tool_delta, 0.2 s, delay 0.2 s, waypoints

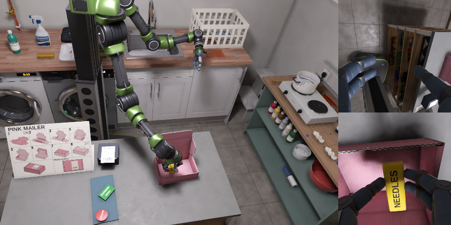R 132 1265 834, -3 99 12, -97 0 -25, 27, tips 0 -23 145, 12 22 147, -12 22 146. L 314 1104 1600, 2 90 -44, 14 -44 -89, 60, tips 0 40 146, 12 -38 147, -12 -38 147. Base. Camera 1354, 7 70 71, 100 -9 0

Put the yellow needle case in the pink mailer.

R507502560500502498485t500507499i500493498m500493498 L499500500500500500499t500500500i500500500m500500500 B500500500
